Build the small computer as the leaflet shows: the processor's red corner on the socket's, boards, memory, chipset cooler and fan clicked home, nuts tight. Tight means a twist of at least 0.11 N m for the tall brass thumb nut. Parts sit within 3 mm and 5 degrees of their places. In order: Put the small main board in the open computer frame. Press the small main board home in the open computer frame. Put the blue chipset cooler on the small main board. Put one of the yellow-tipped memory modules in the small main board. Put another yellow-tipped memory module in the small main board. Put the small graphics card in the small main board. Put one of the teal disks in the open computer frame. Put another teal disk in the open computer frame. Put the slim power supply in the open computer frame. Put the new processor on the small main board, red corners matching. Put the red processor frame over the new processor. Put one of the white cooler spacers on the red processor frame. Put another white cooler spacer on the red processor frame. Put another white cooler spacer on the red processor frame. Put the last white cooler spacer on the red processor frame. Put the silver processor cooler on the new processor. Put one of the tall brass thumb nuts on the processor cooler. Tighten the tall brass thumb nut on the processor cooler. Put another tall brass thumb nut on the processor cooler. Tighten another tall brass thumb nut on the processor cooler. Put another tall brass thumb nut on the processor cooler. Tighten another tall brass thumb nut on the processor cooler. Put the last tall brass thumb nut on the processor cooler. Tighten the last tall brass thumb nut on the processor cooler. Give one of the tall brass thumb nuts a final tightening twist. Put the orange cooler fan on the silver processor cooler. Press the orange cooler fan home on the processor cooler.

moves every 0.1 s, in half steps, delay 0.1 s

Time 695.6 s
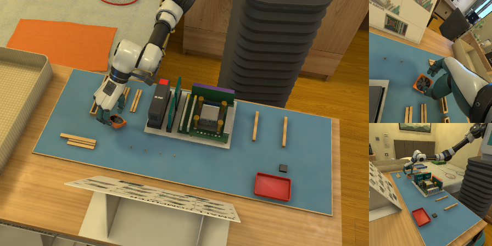C556 R461756429499600500440499420030t516525623i523570625m506569624r490542556l478541551e510711523

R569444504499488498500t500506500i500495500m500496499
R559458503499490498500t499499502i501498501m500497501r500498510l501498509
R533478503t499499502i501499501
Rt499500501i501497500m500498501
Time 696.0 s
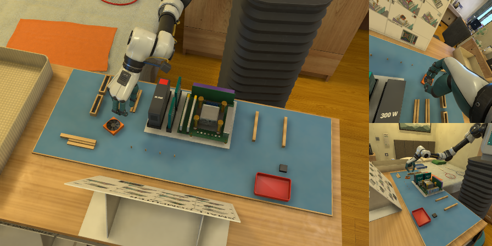C556 R472748430500600499445499417024t515527624i524567625m506565625r490540563l479539558e509713527

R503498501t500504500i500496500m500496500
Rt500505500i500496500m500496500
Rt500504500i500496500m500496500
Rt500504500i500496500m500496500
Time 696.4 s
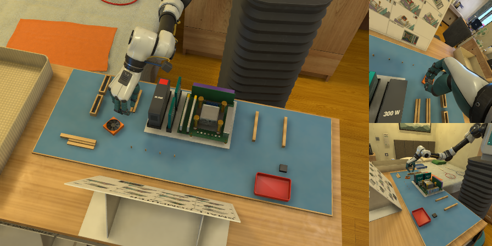C556 R472748430500600499445500417015t515532624i524562625m506561625r490540566l479539560e509713527

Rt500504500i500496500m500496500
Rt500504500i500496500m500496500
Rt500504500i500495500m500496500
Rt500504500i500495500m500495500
